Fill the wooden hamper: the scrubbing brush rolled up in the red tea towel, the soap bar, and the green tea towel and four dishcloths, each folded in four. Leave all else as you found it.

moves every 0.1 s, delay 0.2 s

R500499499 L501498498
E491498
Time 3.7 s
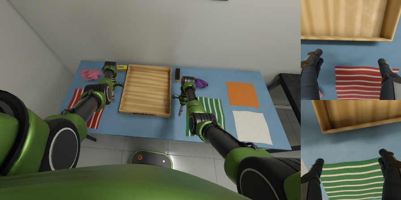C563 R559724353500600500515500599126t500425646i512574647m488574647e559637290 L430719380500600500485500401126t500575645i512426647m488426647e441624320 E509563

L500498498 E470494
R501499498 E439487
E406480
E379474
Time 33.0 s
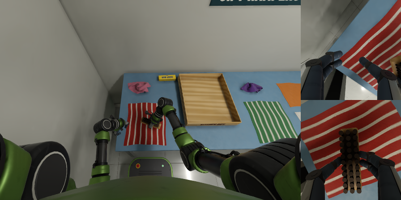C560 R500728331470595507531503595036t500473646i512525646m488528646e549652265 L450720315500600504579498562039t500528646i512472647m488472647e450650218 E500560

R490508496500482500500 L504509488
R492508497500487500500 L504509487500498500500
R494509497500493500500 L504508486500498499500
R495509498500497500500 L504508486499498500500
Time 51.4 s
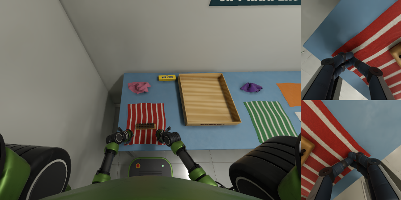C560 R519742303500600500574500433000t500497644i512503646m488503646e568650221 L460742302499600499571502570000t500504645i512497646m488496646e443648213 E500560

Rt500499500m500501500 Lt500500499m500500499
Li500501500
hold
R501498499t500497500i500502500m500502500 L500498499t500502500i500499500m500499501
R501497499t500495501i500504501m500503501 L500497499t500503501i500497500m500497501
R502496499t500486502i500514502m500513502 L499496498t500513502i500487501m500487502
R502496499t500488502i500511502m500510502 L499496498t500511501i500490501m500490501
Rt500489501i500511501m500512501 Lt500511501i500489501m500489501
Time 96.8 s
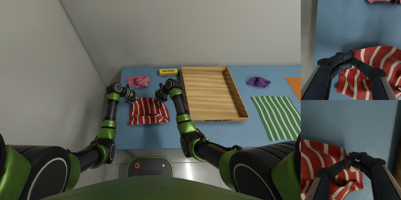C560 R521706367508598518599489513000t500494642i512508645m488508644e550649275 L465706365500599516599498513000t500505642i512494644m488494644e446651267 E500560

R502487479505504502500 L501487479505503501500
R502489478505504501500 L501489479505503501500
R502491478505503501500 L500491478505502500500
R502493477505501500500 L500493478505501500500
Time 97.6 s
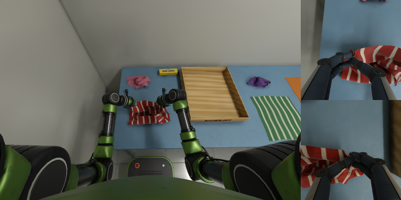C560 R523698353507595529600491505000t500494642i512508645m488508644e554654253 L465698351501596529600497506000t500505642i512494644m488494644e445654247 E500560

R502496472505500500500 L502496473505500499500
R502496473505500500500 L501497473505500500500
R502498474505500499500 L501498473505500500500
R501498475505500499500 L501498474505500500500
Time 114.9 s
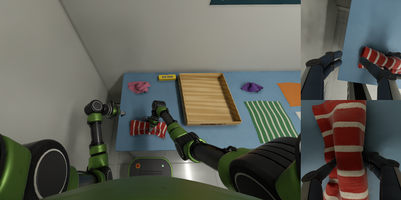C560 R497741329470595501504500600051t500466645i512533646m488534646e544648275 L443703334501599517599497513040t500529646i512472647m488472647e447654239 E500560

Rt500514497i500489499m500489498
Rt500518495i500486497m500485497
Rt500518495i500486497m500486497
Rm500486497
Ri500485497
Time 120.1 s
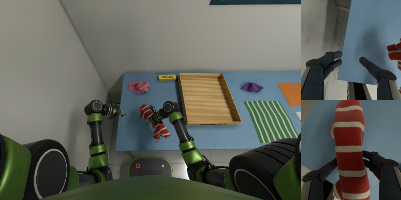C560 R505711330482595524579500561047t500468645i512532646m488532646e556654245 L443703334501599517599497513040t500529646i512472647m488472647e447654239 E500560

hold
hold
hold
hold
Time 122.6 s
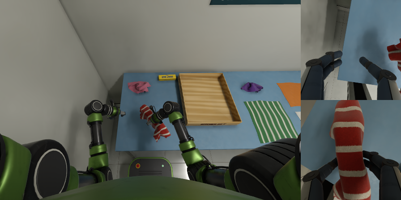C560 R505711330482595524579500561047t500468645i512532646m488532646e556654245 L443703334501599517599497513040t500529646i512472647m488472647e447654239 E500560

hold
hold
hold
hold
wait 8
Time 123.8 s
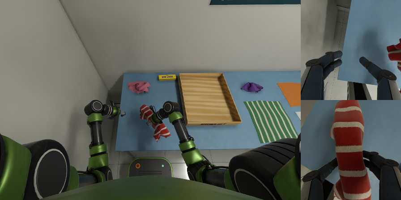C560 R505711330482595524579500561047t500468645i512532646m488532646e556654245 L443703334501599517599497513040t500529646i512472647m488472647e447654239 E500560

hold
R502495498500505500500
R503492497500510500500
R504490496500513500500
R503489497501514500500
R503489496501515500500
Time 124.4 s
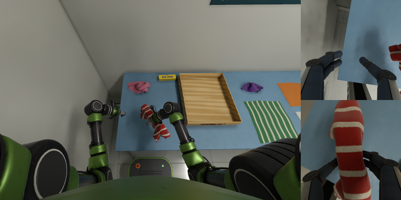C560 R506709330483595525584500555047t500468645i512532646m488532646e556654243 L443703334501599517599497513040t500529646i512472647m488472647e447654239 E500560

R503489497501515500500
R504490496500514500500
R504490497500514500500
R504490497500515500500
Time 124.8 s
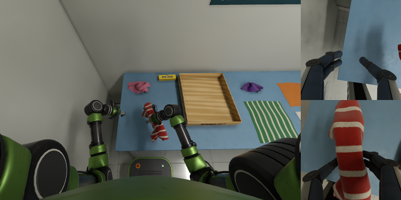C560 R507706329489595528592500538047t500468645i512532646m488532646e558654239 L443703334501599517599497513040t500529646i512472647m488472647e447654239 E500560

R504489497500515500500
R503489496501514500500
R504489496501514500500
R504490496501514500500
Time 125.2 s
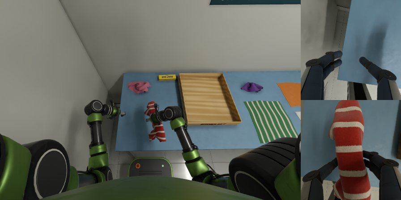C560 R509702328494595530598500521047t500468645i512532646m488532646e559653235 L443703334501599517599497513040t500529646i512472647m488472647e447654239 E500560

R503490497500514500500
R502493498500510500500
hold
hold
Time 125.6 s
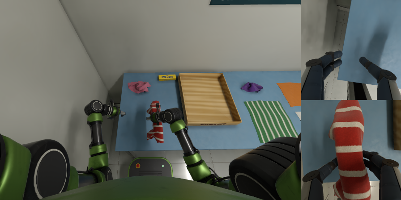C560 R510699327499595531600500503047t500468645i512532646m488532646e561653232 L443703334501599517599497513040t500529646i512472647m488472647e447654239 E500560

hold
hold
hold
B500499500
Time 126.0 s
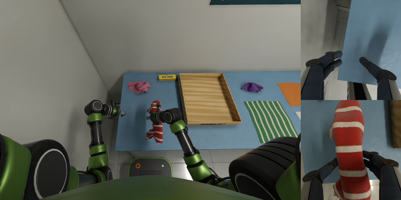C560 R510698327500595531600500501047t500468645i512532646m488532646e561653231 L443703334501599517599497513040t500529646i512472647m488472647e447654239 E500560

B500497500
B500495500
B501494500
B501492500
B501491500
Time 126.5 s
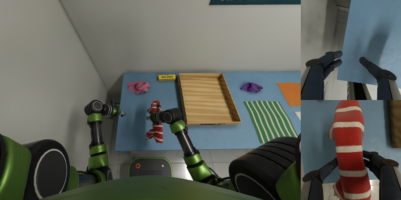C560 R511698327500595531600500501047t500468645i512532646m488532646e562653231 L443703334501599517599497513040t500529646i512472647m488472647e447654239 E500560

B501491501
B501491501
R500499498 B500490500
B500490500
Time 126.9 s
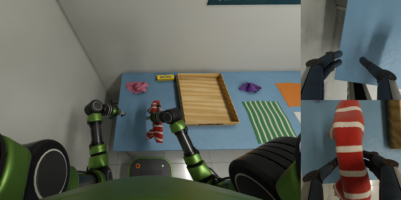C560 R510698328500595531600500501047t500468645i512532646m488532646e561653231 L443703334501599517599497513040t500529646i512472647m488472647e447654239 E500560

B501490500
B501491500
B501491500
B501492500
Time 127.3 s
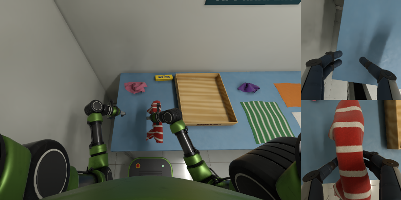C560 R510698327500595531600500501047t500468645i512532646m488532646e562653231 L443703334501599517599497513040t500529646i512472647m488472647e447654239 E500560

B501493501
B500495501
B500496500
hold
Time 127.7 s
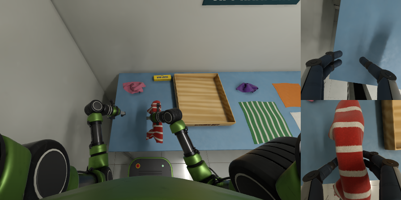C560 R510699327500595531600500501047t500468645i512532646m488532646e561653231 L443703334501599517599497513040t500529646i512472647m488472647e446654239 E500560

hold
B500499500
B500497500
B500496500
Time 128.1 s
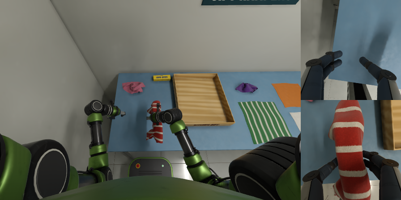C560 R510698327500595531600500501047t500468645i512532646m488532646e561653231 L443703334501599517599497513040t500529646i512472647m488472647e446654239 E500560

B501495500
B501493500
B501491500
B501491501
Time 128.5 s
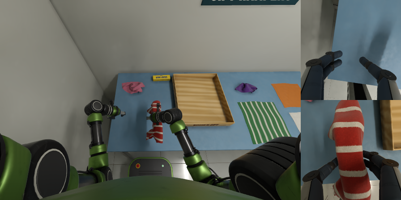C560 R510698327500595531600500501047t500468645i512532646m488532646e562653231 L443703334501599517599497513040t500529646i512472647m488472647e447654239 E500560

B501491501
B500490500
B500490500
B501490500
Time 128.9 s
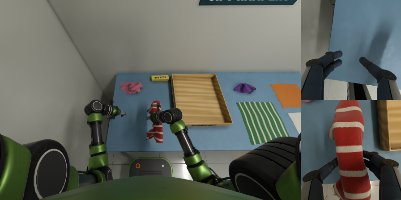C560 R510699327500595531600500501047t500468645i512532646m488532646e561653231 L443703334501599517599497513040t500529646i512472647m488472647e447654239 E500560

B501490500
B501491500
B501492500
B501493500
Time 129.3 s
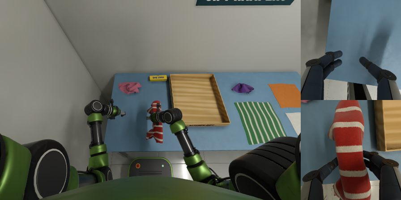C560 R510698327500595531600500501047t500468645i512532646m488532646e562653231 L443703334501599517599497513040t500529646i512472647m488472647e447654239 E500560

B500495501
B500497501
B500498500
hold
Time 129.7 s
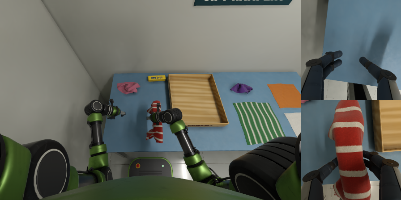C560 R510699327500595531600500501047t500468645i512532646m488532646e561653231 L443703334501599517599497513040t500529646i512472647m488472647e446654239 E500560

B500498500
B500496500
B501493500
B501492500
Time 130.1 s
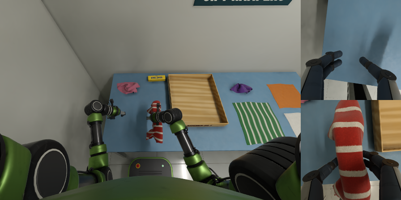C560 R510698327500595531600500501047t500468645i512532646m488532646e562653231 L443703334501599517599497513040t500529646i512472647m488472647e447654239 E500560

B501491500
B500491500
B500492501
B501495501
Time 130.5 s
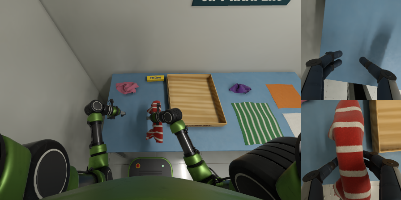C560 R510699327500595531600500501047t500468645i512532646m488532646e561653231 L443703334501599517599497513040t500529646i512472647m488472647e447654239 E500560

B501497500
hold
hold
B502498500
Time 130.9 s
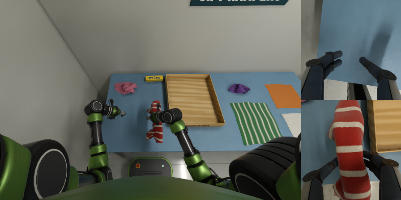C560 R510698327500595531600500501047t500468645i512532646m488532646e561653231 L443703334500599517599497513040t500529646i512472647m488472647e446654239 E500560

B503496500
B504495500
B505495500
B506494500
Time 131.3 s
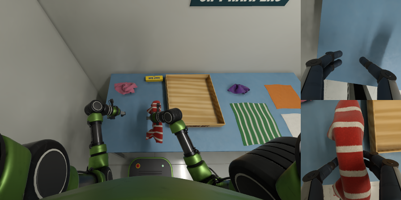C560 R511698328500595531600500501047t500468645i512532646m488532646e562653232 L443703334501599517599497513040t500529646i512472647m488472647e447654239 E500560

B506493500
B506492500
B506492500
B506492500
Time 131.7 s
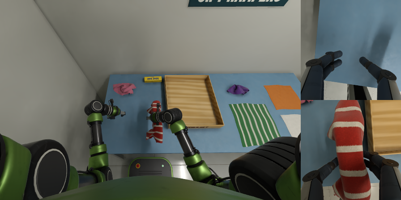C560 R510699327500595531600500501047t500468645i512532646m488532646e561653231 L443703334501599517599497513040t500529646i512472647m488472647e447654239 E500560

B506493500
B506493501
B506493501
B506494500
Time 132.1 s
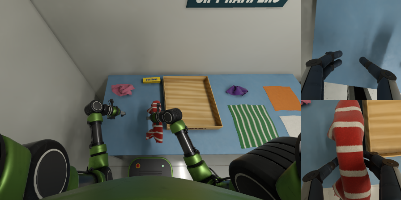C560 R510698327500595531600500501047t500468645i512532646m488532646e561653231 L443703334501599517599497513040t500529646i512472647m488472647e446654239 E500560

B505495500
B503496500
B502497500
hold
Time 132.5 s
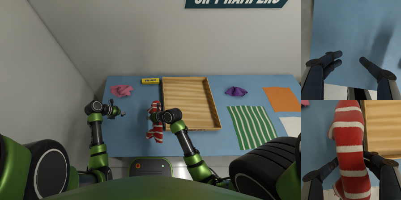C560 R510699327500595531600500501047t500468645i512532646m488532646e561653231 L443703334501599517599497513040t500529646i512472647m488472647e447654239 E500560

B501499500
hold
B502498500
B503497500
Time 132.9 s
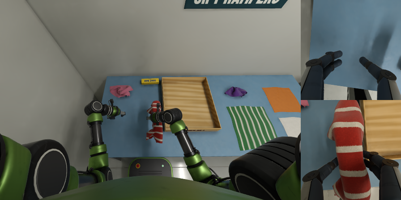C560 R510698327500595531600500501047t500468645i512532646m488532646e561653231 L443703334501599517599497513040t500529646i512472647m488472647e447654239 E500560

B503496500
B504495500
B505493500
B506493500
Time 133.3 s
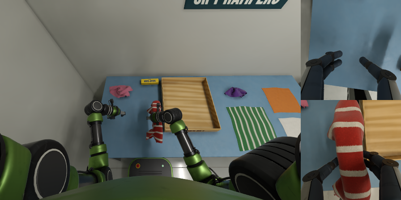C560 R510699327500595531600500501047t500468645i512532646m488532646e562653231 L443703334501599517599497513040t500529646i512472647m488472647e447654239 E500560

B506493500
B506493500
B506492500
B507492500
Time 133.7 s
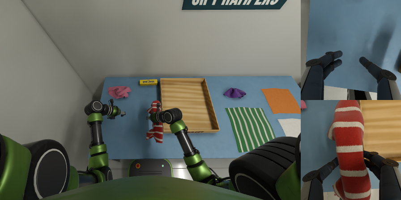C560 R510698327500595531600500501047t500468645i512532646m488532646e561653231 L443703334501599517599497513040t500529646i512472647m488472647e447654239 E500560

B507493501
B506493501
B505493500
B504494500
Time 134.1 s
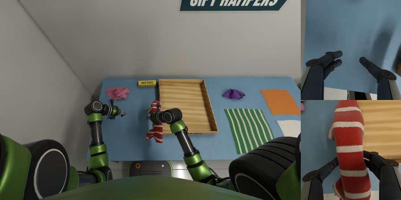C560 R510698327500595531600500501047t500468645i512532646m488532646e561653231 L443703334501599517599497513040t500529646i512472647m488472647e447654239 E500560

B504496500
B503497500
hold
B501499500
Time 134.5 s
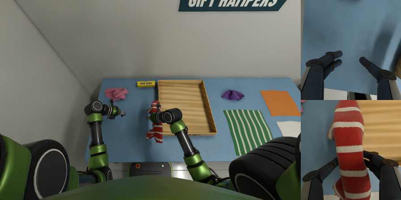C560 R510698327500595531600500501047t500468645i512532646m488532646e561653231 L443703334501599517599497513040t500529646i512472647m488472647e446654239 E500560

hold
B501498500
B502497500
B504496500
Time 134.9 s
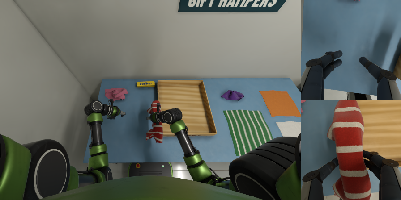C560 R510698327500595531600500501047t500468645i512532646m488532646e562653231 L443703334501599517599497513040t500529646i512472647m488472647e447654239 E500560

B504495500
B505494500
B506494500
B506493500
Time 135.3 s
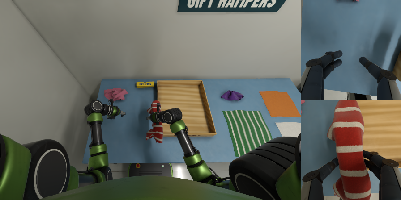C560 R510698327500595531600500501047t500468645i512532646m488532646e562653231 L443703334501599517599497513040t500529646i512472647m488472647e447654239 E500560

B506492500
B506492500
B506493500
B506493500
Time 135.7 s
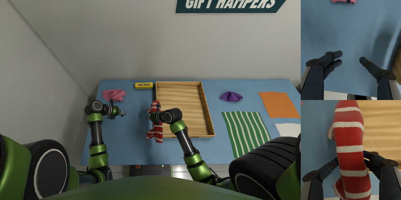C560 R510699327500595531600500501047t500468645i512532646m488532646e562653231 L443703334501599517599497513040t500529646i512472647m488472647e447654239 E500560

B506493501
B506493501
B505494500
B504496500
